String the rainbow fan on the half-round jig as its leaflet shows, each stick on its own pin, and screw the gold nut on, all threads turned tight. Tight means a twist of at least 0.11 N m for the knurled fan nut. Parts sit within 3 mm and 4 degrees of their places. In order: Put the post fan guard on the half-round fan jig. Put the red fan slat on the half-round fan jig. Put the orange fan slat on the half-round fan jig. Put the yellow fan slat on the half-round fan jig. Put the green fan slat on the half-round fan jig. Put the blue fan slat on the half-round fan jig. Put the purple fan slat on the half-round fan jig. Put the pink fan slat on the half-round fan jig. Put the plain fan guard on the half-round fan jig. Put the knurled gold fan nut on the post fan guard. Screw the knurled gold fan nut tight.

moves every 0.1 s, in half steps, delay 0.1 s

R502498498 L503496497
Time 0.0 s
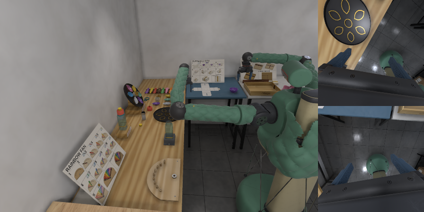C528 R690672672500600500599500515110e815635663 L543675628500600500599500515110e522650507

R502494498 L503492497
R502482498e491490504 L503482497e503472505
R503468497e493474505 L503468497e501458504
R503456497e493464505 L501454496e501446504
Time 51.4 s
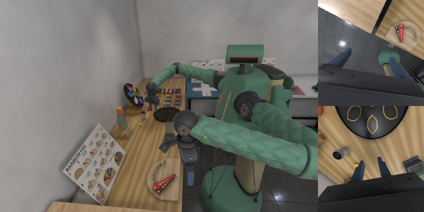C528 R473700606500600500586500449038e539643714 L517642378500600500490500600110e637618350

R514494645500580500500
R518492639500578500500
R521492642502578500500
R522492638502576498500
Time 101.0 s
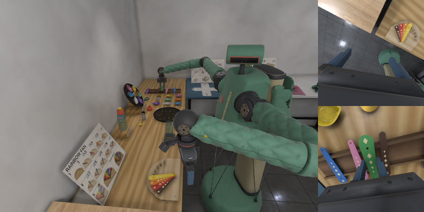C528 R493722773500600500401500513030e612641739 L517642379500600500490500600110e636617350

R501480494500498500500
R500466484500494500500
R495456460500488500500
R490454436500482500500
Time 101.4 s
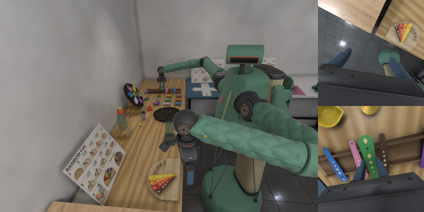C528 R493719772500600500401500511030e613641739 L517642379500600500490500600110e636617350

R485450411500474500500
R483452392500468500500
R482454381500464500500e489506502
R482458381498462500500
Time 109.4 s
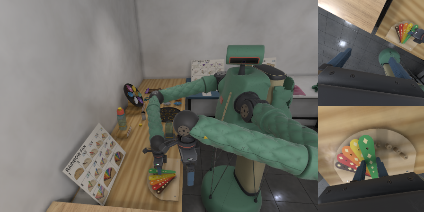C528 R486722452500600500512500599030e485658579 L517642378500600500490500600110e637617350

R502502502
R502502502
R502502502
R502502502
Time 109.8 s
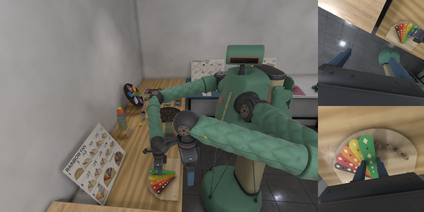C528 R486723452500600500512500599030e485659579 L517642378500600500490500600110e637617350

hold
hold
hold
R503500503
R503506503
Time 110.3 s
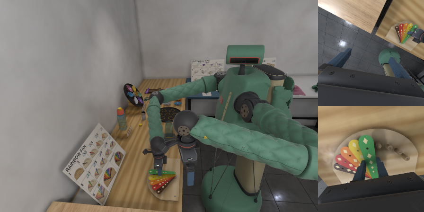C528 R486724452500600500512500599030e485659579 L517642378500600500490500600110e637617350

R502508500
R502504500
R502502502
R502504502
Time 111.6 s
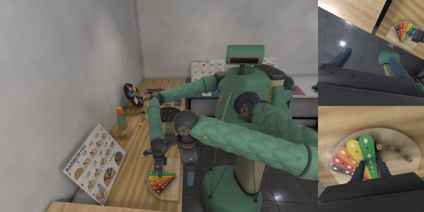C528 R487727452500600500512500599038e485661579 L517642378500600500490500600110e637617350

R501460504
R502458511500502500500
R500458529500504500500
R495456550500504500500
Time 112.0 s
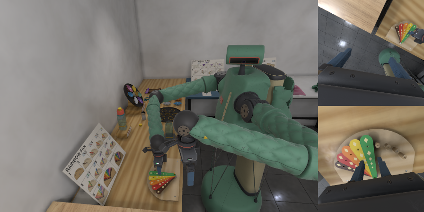C528 R486720453500600500512500599038e485657580 L517642378500600500490500600110e637617350

R490452580500506500500
R489450604500510500500
R489450621500512500500
R488454624500512498500
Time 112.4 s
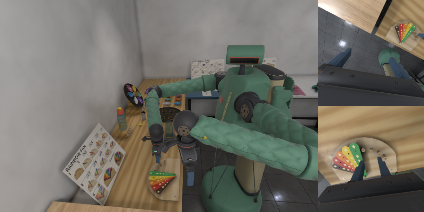C528 R484710469499600500517501598038e482652596 L517642378500600500490500600110e637617350

R487460630500514498500
R488466635502516498500
R491472638502518500500
R492478636500518500500
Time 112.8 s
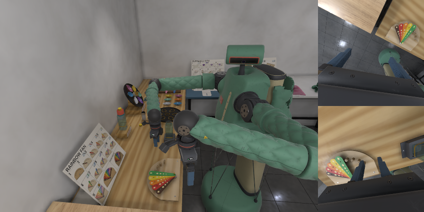C528 R482702497500600500528500596038e483647623 L517642378500600500490500600110e637617350

R494486636500518498500
R496492636502518498500
R498496637502518500500
R499500639500520500500
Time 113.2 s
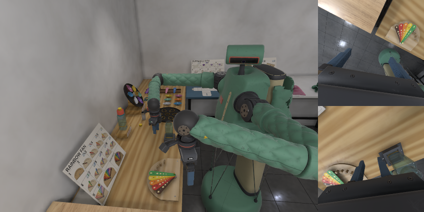C528 R481699526500600500540500591038e491646652 L517642378500600500490500600110e637618350

R504502636500520500500
R508504639500522498500e570500618
R511504634500522498500e574498609
R514504637502522500500e584498611
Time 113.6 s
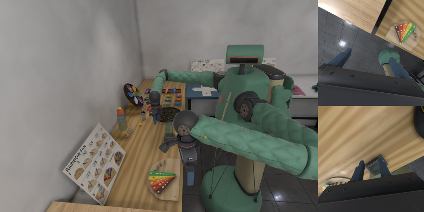C528 R482700556500600499554501584038e506647680 L517642379500600500490500600110e637618350

R519502635502520500500
R522500638500522500500
R526498637500524500500
R529496634500522498500e611492589
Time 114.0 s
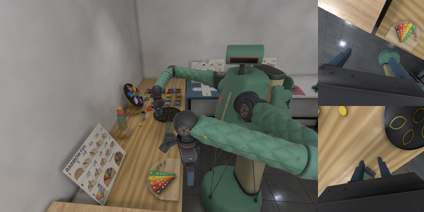C528 R486701586499600500567501574038e528646705 L517642378500600500490500600110e637618350

R530494632500522498500e613486579
R533492637502524500500e623490573
R534492633502522500500e628496568
R536490633500522500500e632490559
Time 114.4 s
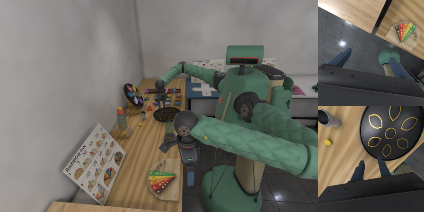C528 R492700615500600500579500561038e556644724 L517643378500600500490500600110e637618350

R535492635500524500500
R535492635500524498500
R533490635500522498500
R532488632502522500500
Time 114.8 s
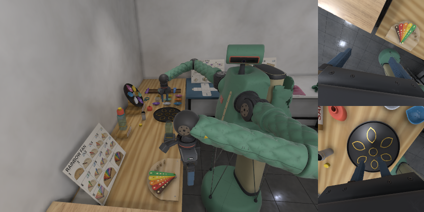C528 R500698644500600500589500546038e587642736 L517642378500600500490500600110e637618350

R531490634502522500500
R531492634500522500500e606496510
R529492634500522500500e600500504
R529494636502520500500e591496498
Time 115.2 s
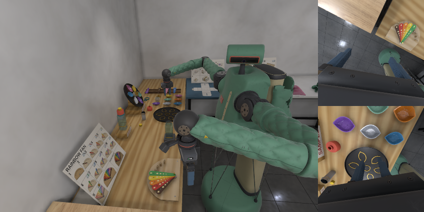C528 R507696672500600500595500531038e614640739 L517642379500600500490500600110e637617350

R527498635502520500500e580496498
R527502635500520500500e569496493
R527504635500520500500e561496493
R527510633502518500500e549498493
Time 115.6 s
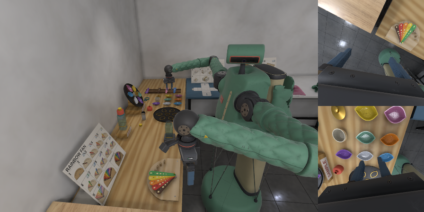C528 R513696702500600499599500516038e634639738 L517642379500600500490500600110e636617350

R528514631502518500500e543498493
R528520629502516500500e536498494
R529526627502516500500e524498495
R529530625502514500500e519498496
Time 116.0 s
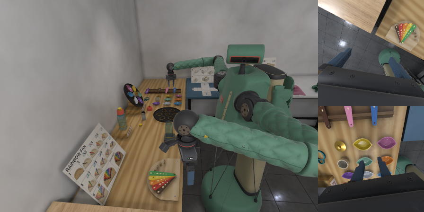C528 R519700731500600500600500503038e645639736 L517642379500600500490500600110e636617350

R528534623500514500500e509498498
R528536613500512500500e504498499
R525534598502510500500e496502501
R520530583502508500500e496502501
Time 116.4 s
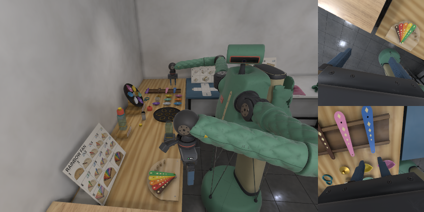C528 R526708757500600499600500492038e649639735 L517642379500600500490500600110e636616350

R515526563502506500500e491504502
R512524548
R507524530502502500500
R506524518
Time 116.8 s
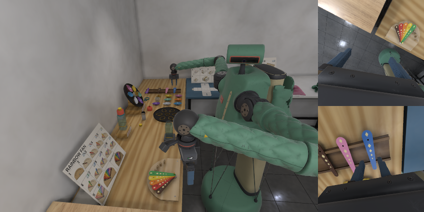C528 R529715773500600500599500488038e648639736 L517642379500600500490500600110e636616350

R505520507
R504516501
R502510498
R500508498
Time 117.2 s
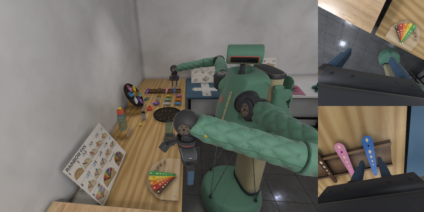C528 R530720775500600500599500487038e647639736 L517642379500600500490500600110e636616350

R500504498
R502502498
hold
hold
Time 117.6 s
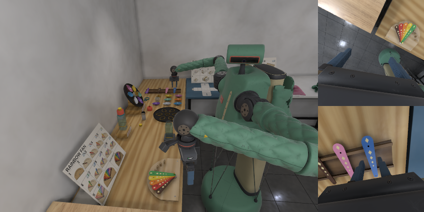C528 R530722775500600500599500487038e647639736 L517642379500600500490500600110e636616350

hold
hold
R501496496
R501496494
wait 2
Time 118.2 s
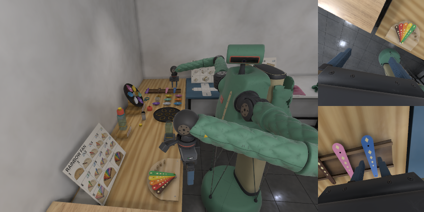C528 R530722775500600500599500487038e647639736 L517642379500600500490500600110e636616350

R500496498
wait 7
R502496498
hold
hold
R504504499
R504510499
R504516499
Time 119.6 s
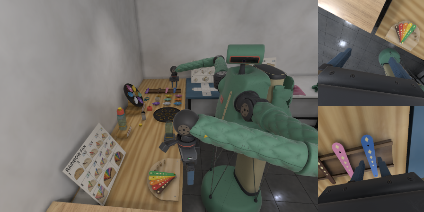C528 R530723775500600500599500487038e647639736 L517642379500600500490500600110e636616350

R502518498
R502520498e491506502
R502520498e491510502
R500516498
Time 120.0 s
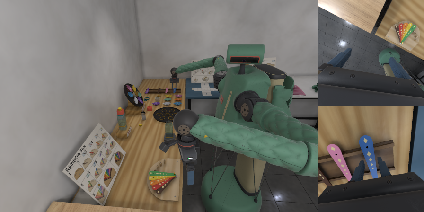C528 R531727775500600500599500487038e646639736 L517642379500600500490500600110e636616350

R500510498
R502506498
R502502498
hold
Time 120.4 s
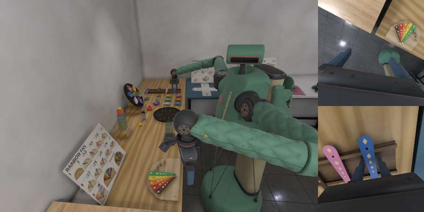C528 R530731775500600500599500487038e645640736 L517642379500600500490500600110e636616350

R502496498500502500496
hold
R502496498500500500500
R502496498500500500496
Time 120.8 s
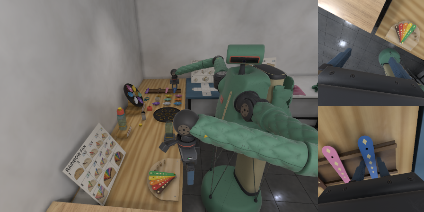C528 R531731775500600500599500486034e645640736 L517642379500600500490500600110e636616350

hold
R500496498500500500496
hold
hold
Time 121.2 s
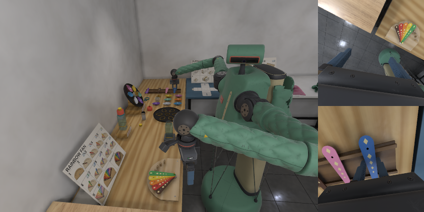C528 R531731775500600500599500486030e645640736 L517642379500600500490500600110e636616350

hold
R502492498
R502486498
R502476498
R502470498
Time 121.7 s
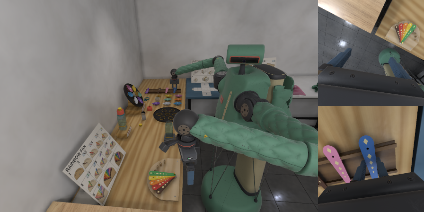C528 R530730775500600500599500486030e645640736 L517642379500600500490500600110e636616350

R500466498
R500468498
R502476498
R502482500
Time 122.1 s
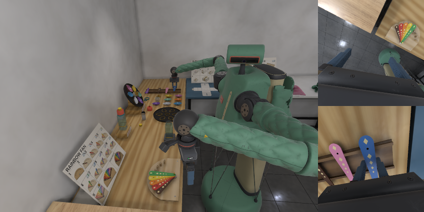C528 R530724774500600500599500486030e646639736 L517642379500600500490500600110e636616350

Re500506500
hold
R502496498
hold
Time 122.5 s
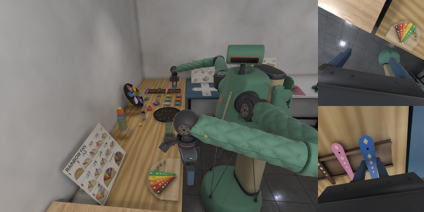C528 R530722775500600500599500486030e647639736 L517642379500600500490500600110e636616350

R503494497
R502480492
R501466486500498500500
R498452463500496500500
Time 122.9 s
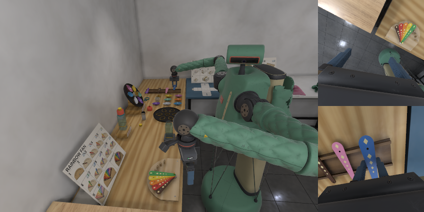C528 R530720774500600500599500486030e648639736 L517642379500600500490500600110e636616350

R496446436500494500500e515502497
R492444410500492500500e513502497
R488444391500490500500e509496498
R486450382500490500500e500498500
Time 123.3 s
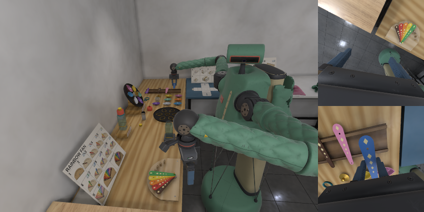C528 R529709758500600501600500491030e651639735 L517642379500600500490500600110e636616350

R484452380498490500500e491502502
R482458379498488500500e483502504
R480466381498488500500e474500506
R476470380498486500500e465498509
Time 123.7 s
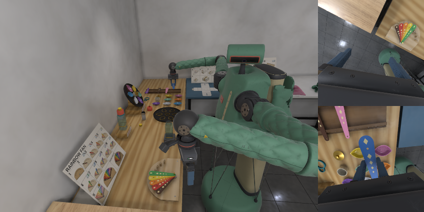C528 R524700733500600501600500500030e651638735 L517642379500600500490500600110e636616350

R473472375498486500500e448502511
R474476381500486500500e440508511
R468478378500484502500e432504511 Le498492502
R470484380498484500500e424506511
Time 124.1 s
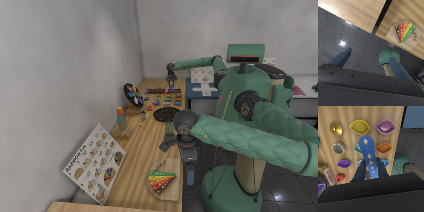C528 R518694706500600501599500511030e641639737 L517642379500600500490500600110e636616350

R468484378498484500500
R466484378498484500500
R467490382498484500500
R468490380500484500500
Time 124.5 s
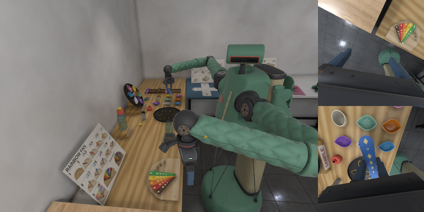C528 R510692680500600500597500523030e624639739 L517642379500600500490500600110e636616350

R468488378500482500500
R470490380498482502500
R470490378498482502500
R472490379500482500500
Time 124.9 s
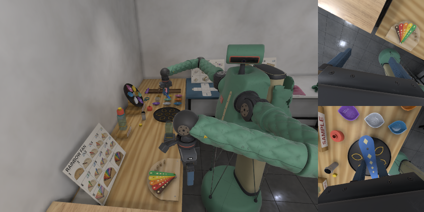C528 R502690653500600500594500535030e599641738 L517642379500600500490500600110e636617350

R475490375500482500500e360506464
R477488376500482500500e365500455 Le500488502
R481486377498482500500e366500447
R485488376498482500500e368504439
